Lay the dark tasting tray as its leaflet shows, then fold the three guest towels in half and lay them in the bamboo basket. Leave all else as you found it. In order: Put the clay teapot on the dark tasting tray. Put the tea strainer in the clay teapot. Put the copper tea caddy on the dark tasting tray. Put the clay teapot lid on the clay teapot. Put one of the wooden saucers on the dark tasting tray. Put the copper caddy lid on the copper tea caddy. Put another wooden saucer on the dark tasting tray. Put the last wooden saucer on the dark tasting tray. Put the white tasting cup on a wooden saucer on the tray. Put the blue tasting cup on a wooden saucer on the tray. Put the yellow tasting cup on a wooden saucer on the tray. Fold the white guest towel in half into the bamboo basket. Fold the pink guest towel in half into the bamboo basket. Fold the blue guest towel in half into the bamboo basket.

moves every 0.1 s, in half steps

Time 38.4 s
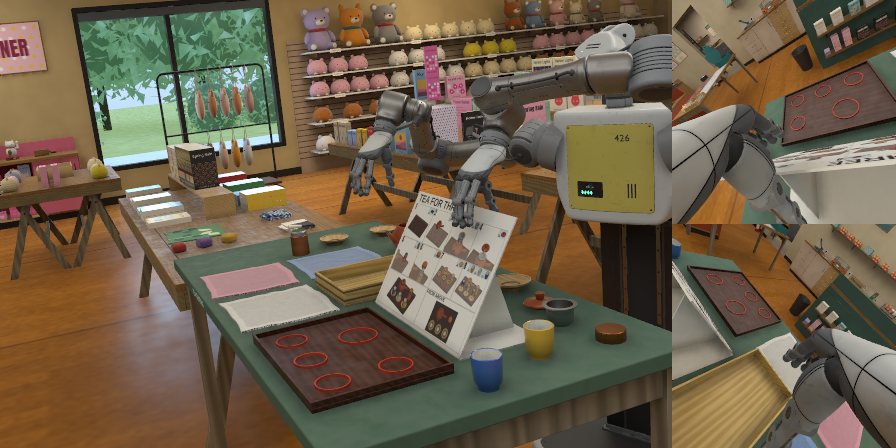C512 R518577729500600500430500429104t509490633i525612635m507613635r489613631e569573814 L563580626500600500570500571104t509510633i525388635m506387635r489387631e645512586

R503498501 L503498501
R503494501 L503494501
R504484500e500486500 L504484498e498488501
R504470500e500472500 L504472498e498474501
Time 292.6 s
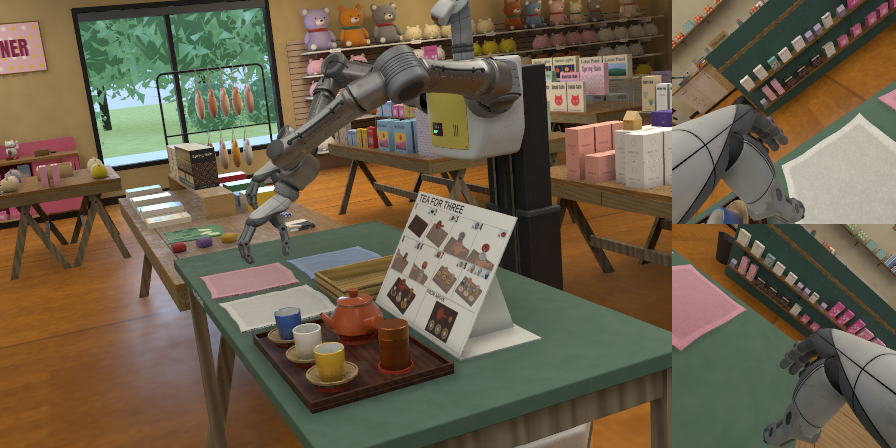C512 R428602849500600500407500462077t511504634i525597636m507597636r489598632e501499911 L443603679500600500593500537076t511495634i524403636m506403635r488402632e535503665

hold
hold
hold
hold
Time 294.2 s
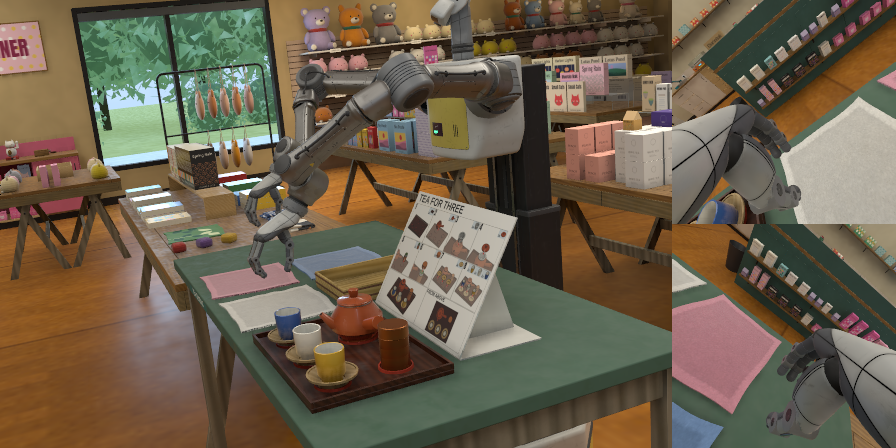C512 R430608803500600500408500461050t513517634i525583635m507584635r489585632e478507885 L447612675499600499594501533048t513481634i525417635m507417635r488415632e537508662

R508506407499498503500t500501500e461520423 L513516490t500502500i500498500m500499500
R509508409 L513518490
R509508409 L512518493498502501500
R507510410 L512518493
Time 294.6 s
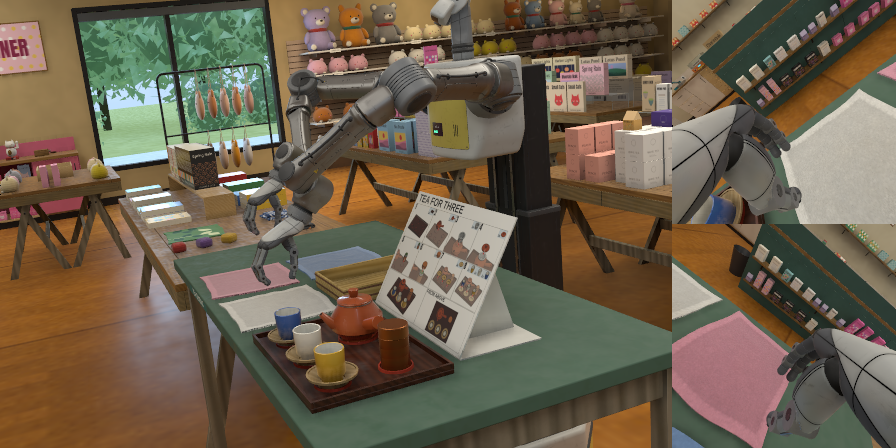C512 R431610783499600500408499460050t513518634i525584635m507584636r489585632e471511870 L449617673498600499595502532050t513482634i525416635m507416635r488415632e538510661

R507508410501498502500e475516411 L510518493501502502500
R508508407e478514409 L510518493501502502500
R508508407e484518411 L511520495
R507508410498498501500e489520418 L509520496
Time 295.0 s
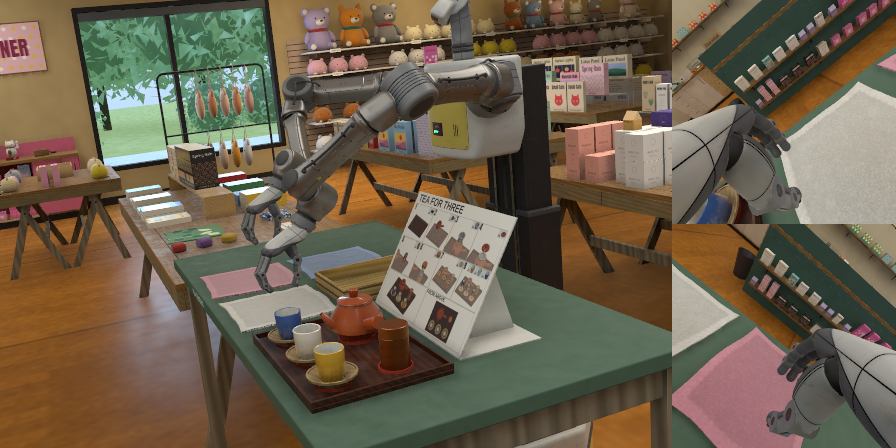C512 R432613763499600500409499459050t513518634i525584635m507584636r489585632e466514851 L450621671498600499595502531050t513482634i525416635m506416635r488415632e538513660

R508508412 L507520497
R510508411 L508520499500502500500
R509508409 L508520499
R507508410499498503500e504522409 L506520498
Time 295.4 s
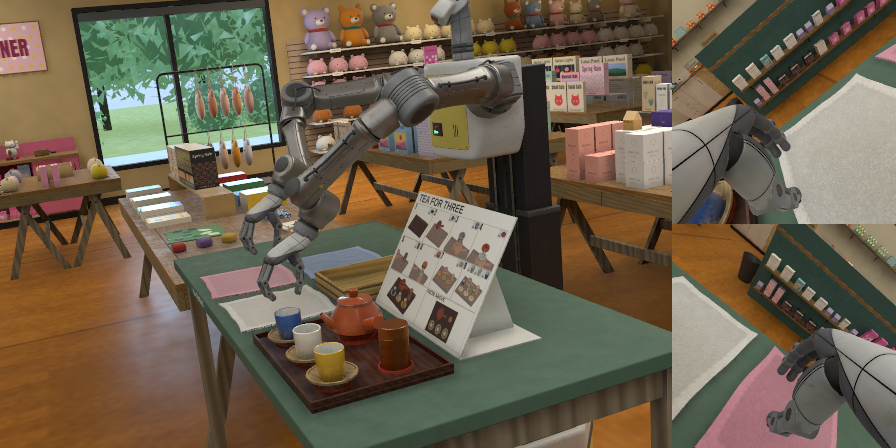C512 R433615746499600500409499458050t513518634i525584635m507584636r489585632e465518834 L451625670498600499595502530050t513482634i525416635m506416635r488415632e538516660

R508508412e510522411 L506520499
R507510410499498503500e515524409 L507520501498500501500
R506516413 L505520502
R507528419 L502520504
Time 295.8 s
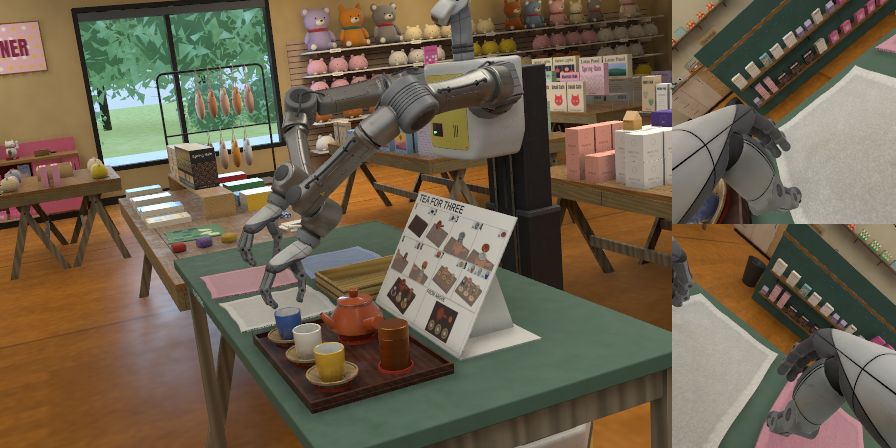C512 R434619724499600500410499457050t513518634i525584635m507584636r489585632e468523815 L452631670497600499595503530050t513482634i525416635m506416635r488415632e538520660

R504544429 L502520504
R502562445 L503522503
R501572462e534572446 L503520503
R502562484e526560465 L502514504
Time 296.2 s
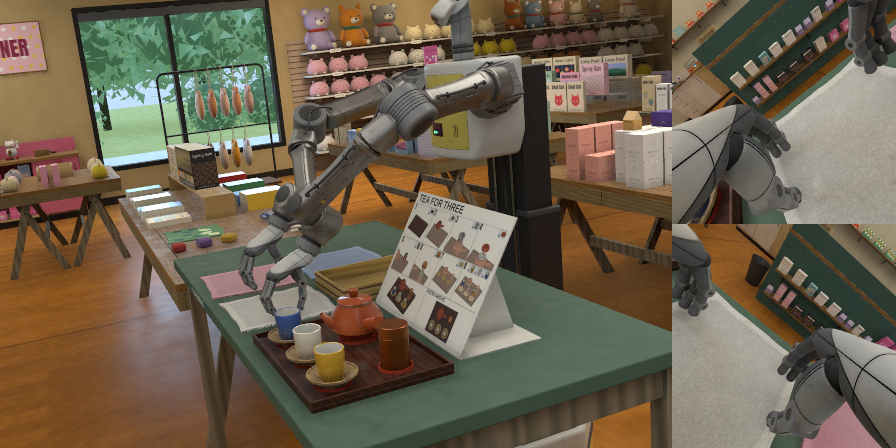C512 R435632712499600500410499457050t513518634i525584635m507584636r489585632e474535801 L451636669497600499595503530050t513482634i525416635m506416635r488415632e537524661

R501542497e518546486 L502508506
R501522506e509524492
Re505512496 L504498505
R502498504 L503498503
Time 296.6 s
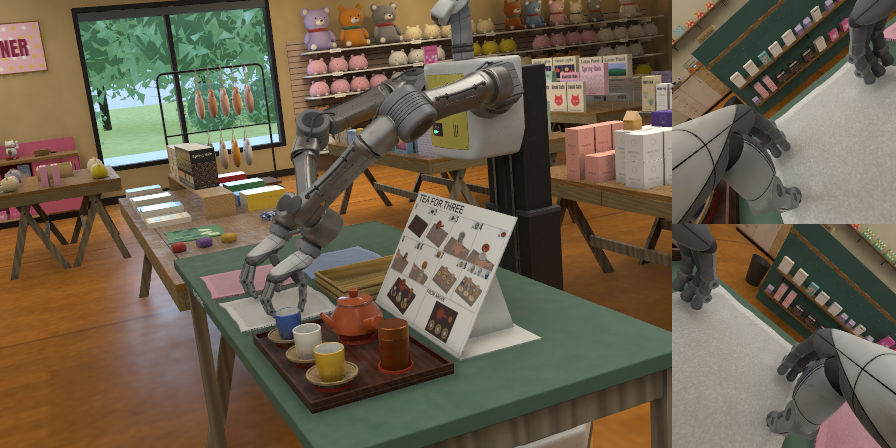C512 R435637712498600499410498457050t513518634i525584635m507584636r489585632e476540799 L451637670497600499595503530050t513482634i525416635m506416635r488415632e537525662

hold
hold
hold
hold
R499498509 L503496507
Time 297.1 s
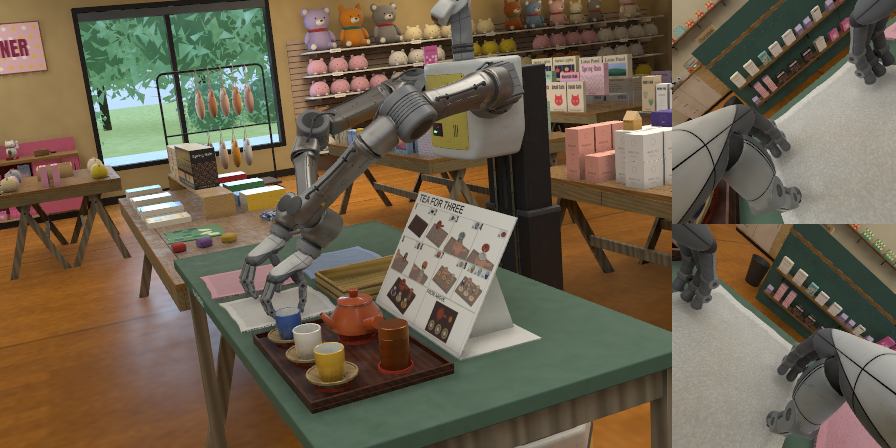C512 R435637712498600499410498457050t513518634i525584635m507584636r489585632e476541799 L451637670497600499595503530050t513482634i525416635m506416635r488415632e537525662

hold
hold
hold
hold
R501502502 L503504503502500499500
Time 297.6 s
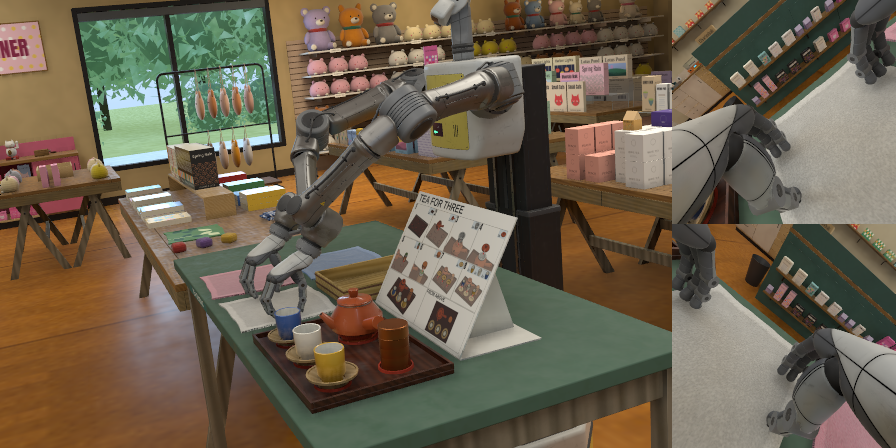C512 R434637713498600499410498457050t513518634i525584635m507584636r489585632e476541800 L451637670497600499595503530050t513482634i525416635m506416635r488415632e537525662

R501506502501500497500 L503508503501500497500
R502508504 L502508504
R502504504 L502504504
R503504503 L504504505
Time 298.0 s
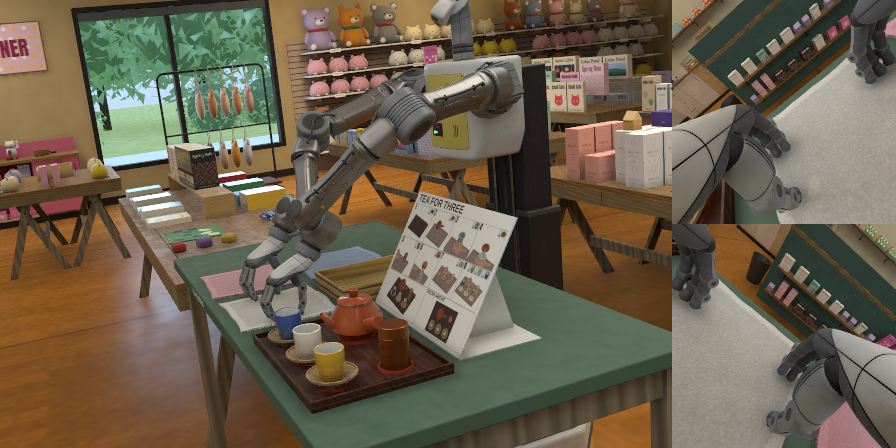C512 R434639713499600500410499457050t513518634i525584635m507584636r489585632e476542799 L451638670499600499595501530050t513482634i525416635m506416635r488415632e536526663

R503504503 L504504505
R503506503
R501506502
R501506502m499500500 L503504503
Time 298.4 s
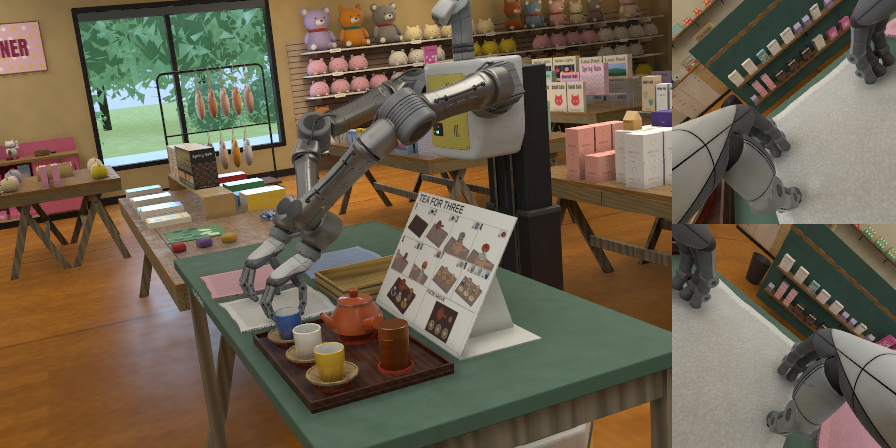C512 R434639713499600500410499457050t513518634i525584635m507584635r489585632e477543799 L451639670498600499595502530050t513482634i525416635m506416635r488415632e536527663

R503506503t500499501 Lt500501501
Ri500500501 L503506503
Li501501500
hold
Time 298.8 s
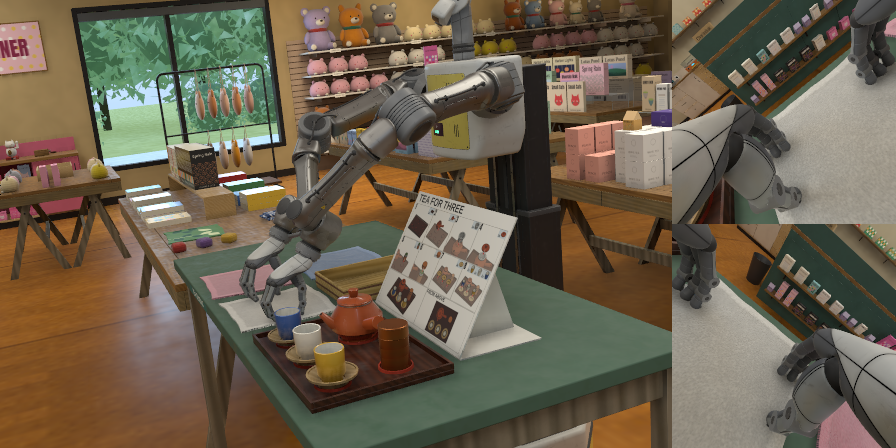C512 R434639713499600500410499457050t513518634i525584636m506584635r489585632e477543799 L451639670498600499595502530049t513482634i525416635m506416635r488415632e536527663

R502506504500500500500 L504504505
hold
hold
Rt500502499i500496499m500498500r500498500 Lt500498500i500502500m500502500r500503500
Rt501505499i500493499m500495500r500495500 Lt501495500i500505500m500505500r500506500
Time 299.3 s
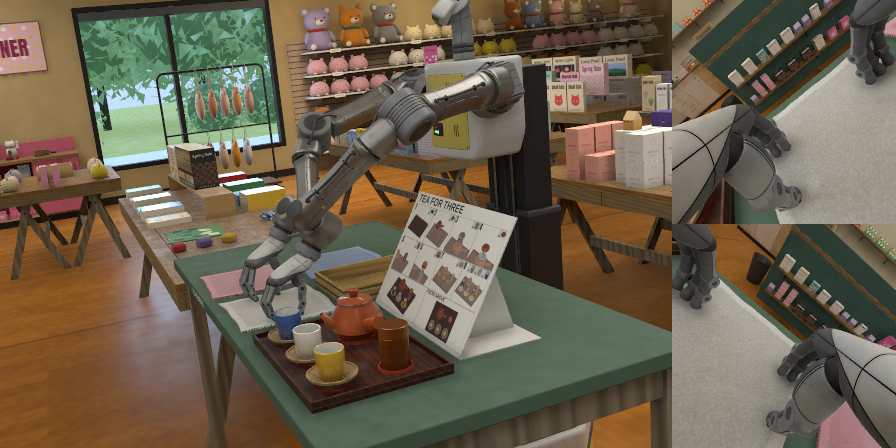C512 R434639713499600500410499457049t513518634i525583636m506584635r489584632e477543799 L451639670499600499595502530049t513481634i525416635m506416635r488416632e536527663

Rt501505500r500495500 L503506503
Ri500495500m500495500r500494500 Lt501495500i499505500m500505500r500506500
Ri500495500m500495500r500494500 L503504503t501494500i499505500m500505500r500506500
Rt501506500i500495500m500495500r500494500 Lt500499500i500505500m500505500r500506500
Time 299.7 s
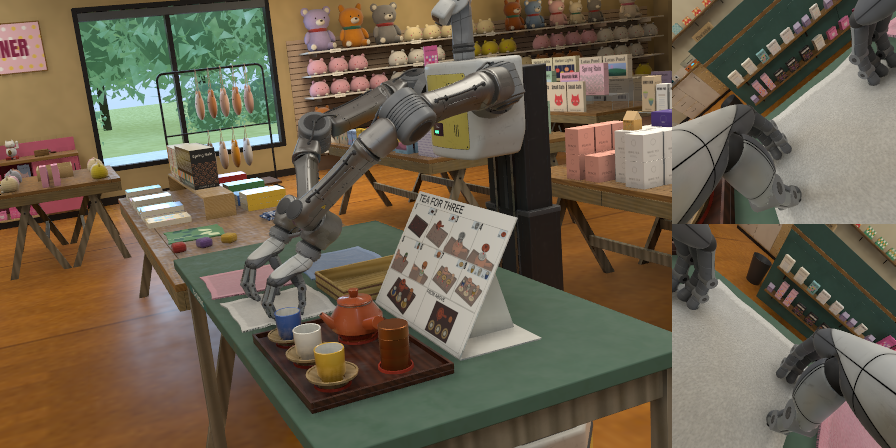C512 R434639713499600500410499457044t513519634i525578636m506581636r489576632e477543799 L451638670499600499595501530044t513481635i525421636m506420636r488425632e536527663

Ri500495500m500494500r500494500 Li500506500m500506500r500506500
Rt500502500i500494500r500494500 Li500506500m500506500r500506500
Ri500494500m500494500r500494500 Li500506500m500506500r500506500
Ri500493499m500499499r500494500 L504506505i500507499m500506499r500506500
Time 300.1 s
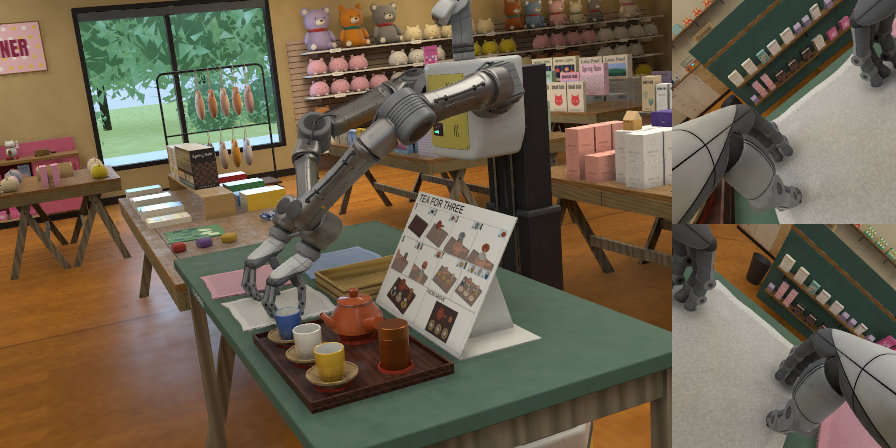C512 R434639713499600500410499457041t513518635i525574636m506577636r489569632e477543799 L451638670498600499595502530041t513482635i525426636m507424636r489432632e536527663

R503506503i500492499r500494500 Li500507499m500507499r500506499
Ri500493499r500494500 L506506504i500507499m500507499r500506499
Ri500494499r500494500 Lm500506500r500506500
Ri500494499r500494500 Li499505500m500506500
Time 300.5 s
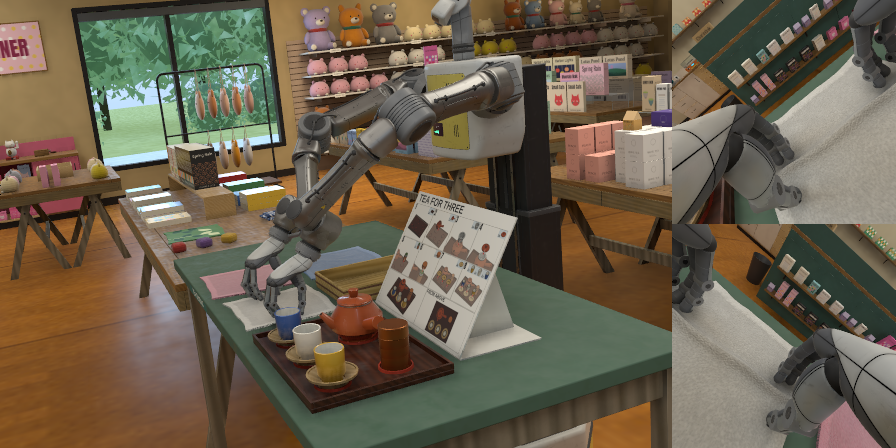C512 R434639713499600500410499457039t513518635i525569636m507577635r489561632e477543799 L451639670498600499595502530035t513482635i525431635m507430636r489439631e536527663

Ri500494500r500494499 Li499505500m500506500r500505500
Rr500494499 Li499506500m500502499r500506500
Rt501505499i499498499r500497500 Li500507499r500506500
Rt502522496i498490496m500496499r500509500 Li500507499r500506500
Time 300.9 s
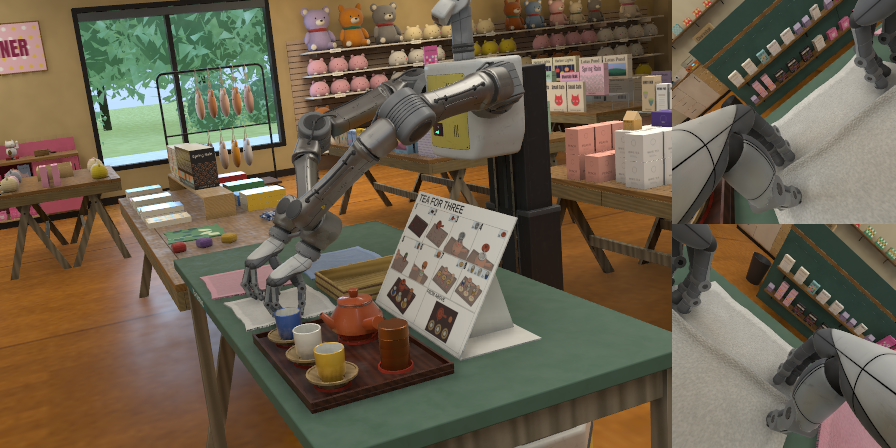C512 R434639713499600500410499457037t513519634i525567636m506577635r489557632e477543799 L451638670498600499595502530033t513482635i525435636m507431635r489446632e536527663

Rt504537490i497481493m500491498 Lt502486498i499507498m500503499r500495500
Rt505544484i497477490m500488497 Lt503470493i498514494m499508497
Rt503531486i498483492m500489497r499500500 Lt505457485i496522490m499512495r500494500
R502504504t502527488i497483493m500491498r500496500 Lt504462484i496521490m499512495r500499500
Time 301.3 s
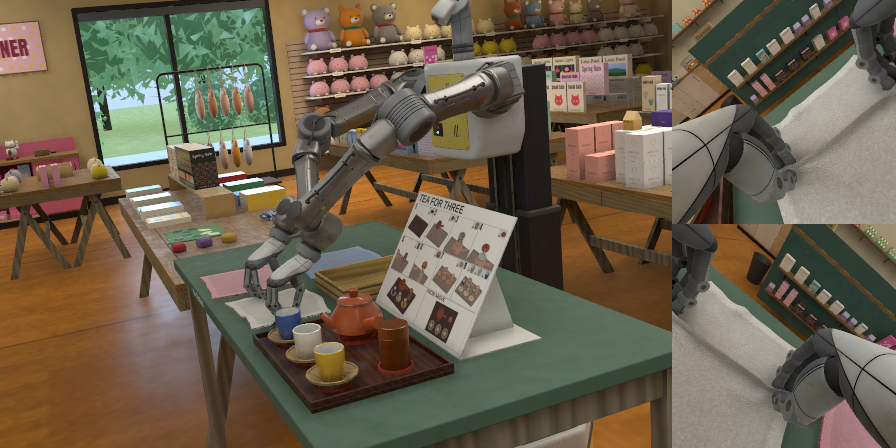C512 R434640713499600500410499457003t517542630i526557633m507565632r488565631e477543799 L451639670498600500595502530004t517462631i524443633m506439632r489441631e536527663

Rt502526488 Lt503472487i497518492m500509497r500502500
Rt502527487i494482493m500495499r500495500 L503502503t503472487i496518492m500507498r500503500
Rt503528486i492481492m499494499r500495500 L503504503t503472487i492516493m500508498r500503500
R500506504t503529486i493479491r500495500 Lt503471487i494520492m500509498r500504500
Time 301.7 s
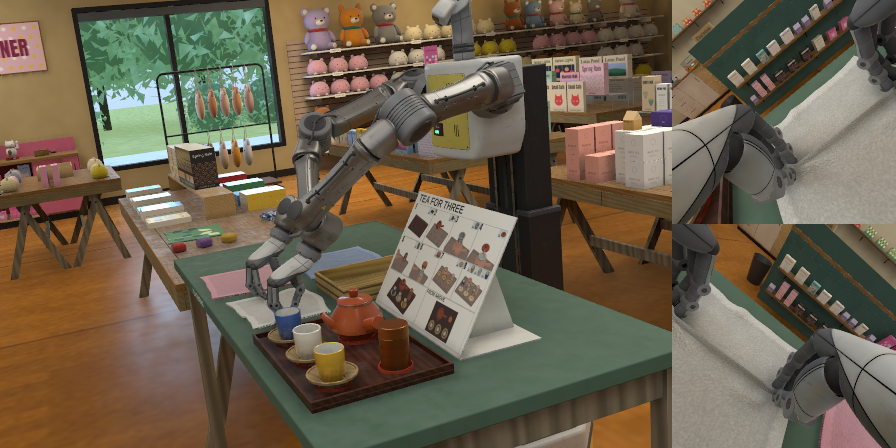C512 R435639712499600500410499457000t518544631i525557635m506560632r489559632e477543799 L451639670498600500595502530000t517460631i527444634m506442633r489444631e536527663

Rt503528486i496476489m500495499r500496500 Lt503470486i494522491
Rt503530485i494476489m500495498r500497500 L503508503t503469486i493522491m500510497r500504500
Rt503530485i494475489m500494498r500497500 L504508500t504467484i493523489m499510496
R501506506t503531485r500497500 Lt504465484i493524489m499511496
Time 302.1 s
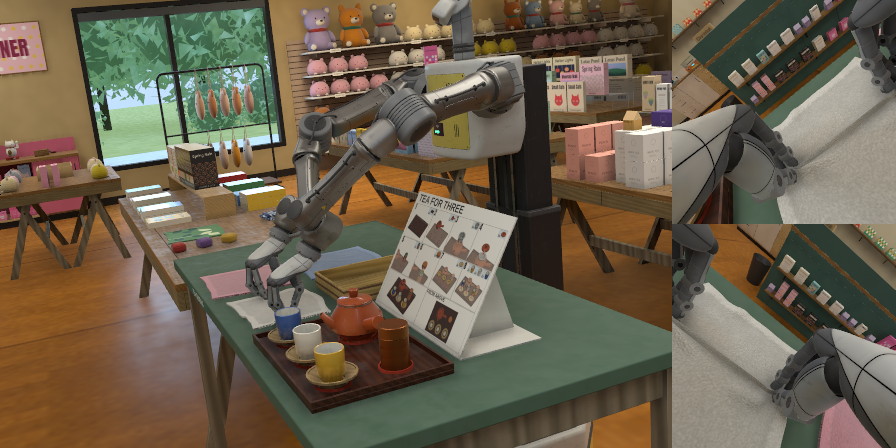C512 R435639712499600499410499457000t518544631i525556636m506558632r489556632e477543799 L451639671498600500595502530000t517461632i525446635m507445634r489448632e536527663

Rt504532484i493475488 L504508500t504464483i493524488m499511495
R500506504t504532483i493474487m500494498r500497499 Lt505463482m499511495
Rt504532483m500493498 Lt505462482m499512495
R502506504t504531483 Lt505462481
